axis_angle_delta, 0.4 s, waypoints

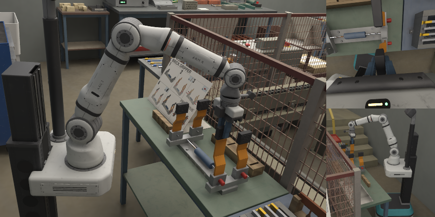R 571 -107 1085, 1 0 -100, 39 -92 1, 21. Base. Camera 236 -1028 1657, 10 88 -46, 99 -7 9

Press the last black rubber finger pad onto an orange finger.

position: 0.0 -0.1 -1.0; gripper: 0.0
base: 0.0 0.0 0.0
